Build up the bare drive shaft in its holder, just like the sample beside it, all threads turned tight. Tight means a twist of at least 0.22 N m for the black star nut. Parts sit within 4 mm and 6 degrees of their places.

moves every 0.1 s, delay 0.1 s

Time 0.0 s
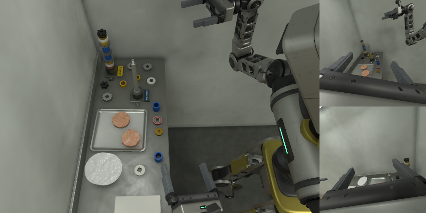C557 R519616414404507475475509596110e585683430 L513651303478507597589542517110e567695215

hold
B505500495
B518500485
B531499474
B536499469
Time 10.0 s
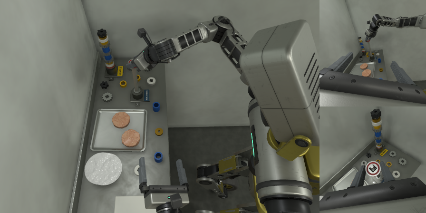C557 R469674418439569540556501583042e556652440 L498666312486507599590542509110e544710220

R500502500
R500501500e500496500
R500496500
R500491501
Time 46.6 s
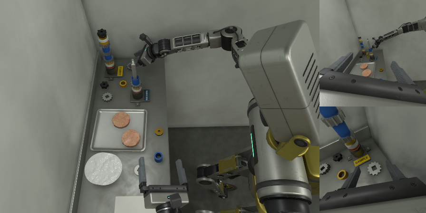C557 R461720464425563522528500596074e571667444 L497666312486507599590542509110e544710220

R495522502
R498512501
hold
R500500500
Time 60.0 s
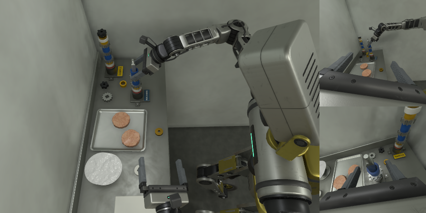C557 R468687417425566502502500600073e575659446 L497666312486507599590542509110e544710220

R529495489500503500500
R528495478500507500500
R517497468500510499500
R501499462500513499500e458509495
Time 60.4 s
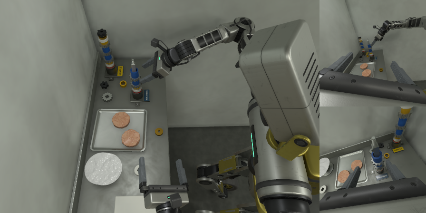C557 R479685412425566505507500600073e581657446 L497666312487507599590542509110e544710220

R485504463500515500500
R472511470500516500500
R465519481500517500500
R462526492500518500500
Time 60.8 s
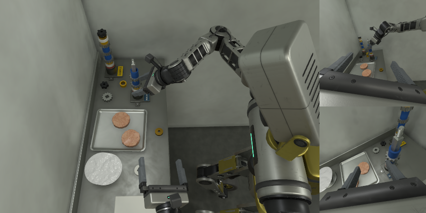C557 R472688396429566523531500595073e558663441 L497666312486507599590542509110e544710220

R462530500500518500500
R463533506500518500500
R464534510500518500500
R465535514500517500500
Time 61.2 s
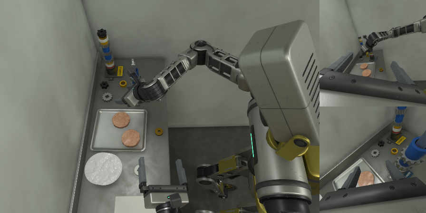C557 R455701396438566542556500583073e539671428 L497666312486507599590542509110e544710220

R465533519500516500500e477507473
R466531525500515500500e479500475
R470525529500511500500e484496481
R477518530500507500500e490492489
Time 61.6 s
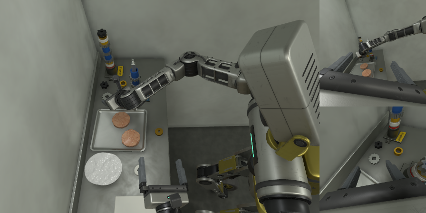C557 R440715405450566556574500567073e528674416 L497666312486507599590542509110e544710220

R485510525e496494496
R493503513e500498500
Re502499502
hold
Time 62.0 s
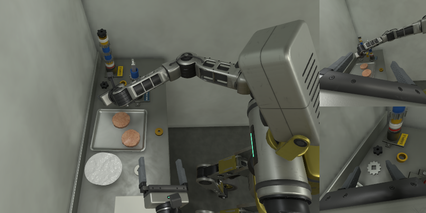C557 R435718413453566558577500564073e525672412 L497666312486507599590542509110e544710220

hold
R496512504
R493523508
R494526507e496508491
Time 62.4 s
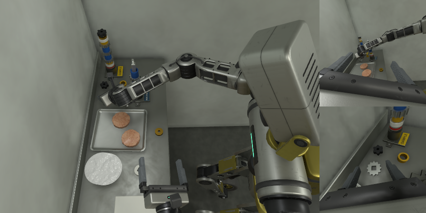C557 R434722414452566558577500564073e525673412 L497666312486507599590542509110e544710220

R496521504e496502493
R498512502500500501500e497500496
hold
hold
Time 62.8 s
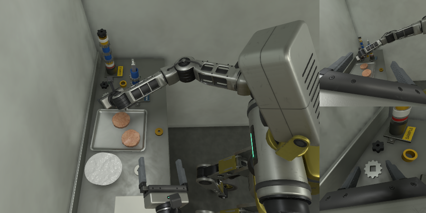C557 R432729416452566558577500564073e524675409 L497666312486507599590542509110e543710220

hold
R500500500500500500460
R500500500500500500460
R500500500500500500460
R500500500500500500490
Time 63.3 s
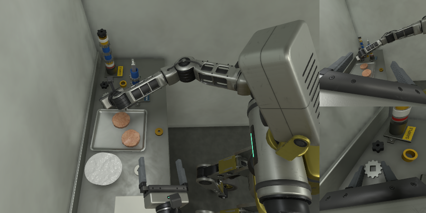C557 R432729416452566558577500564048e524675409 L497666312486507599590542509110e544710220

R501493498500500500490
R502480496500500500490
R502465492500497500500
R504456486500491500500
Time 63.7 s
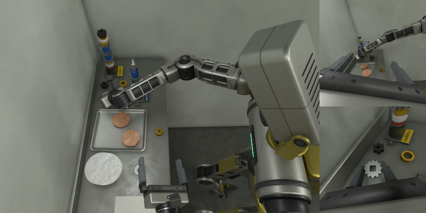C557 R433724414452566558577500564048e524673410 L497666312486507599590542509110e544710220

R506453482500486500500
R508455481500483500500
R509457481500482500500
R510459482500482500500
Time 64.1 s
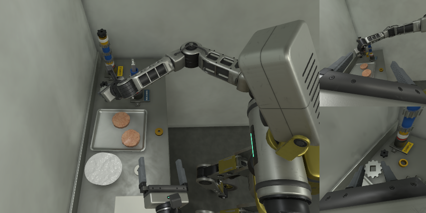C557 R436704407440566546561500579048e529665419 L497666312487507599590542509110e544710220

R511462483500482500500
R513463485500482500500
R515464488500482500500e518482518
R517464490500482500500
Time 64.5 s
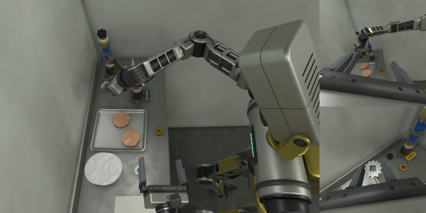C557 R441687400430566528537500593048e536658427 L497666312487507599590542509110e544710220

R520465495500483500500
R523467501499483500500
R525469511499482500500
R526473520500482500500
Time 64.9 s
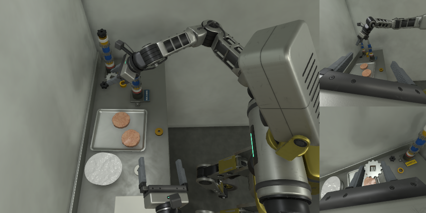C557 R451672398425566508511500599048e546652435 L497666312487507599590542509110e544710220

R526477527500483500500
R527482532500483500500
R526488532500487500500
R524497526500493500500
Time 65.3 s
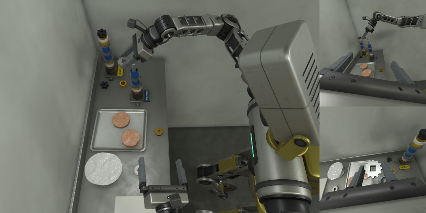C557 R461664409425566491488500599048e564651443 L497666312487507599590542509110e544710220

R517503516
R508503507
hold
hold
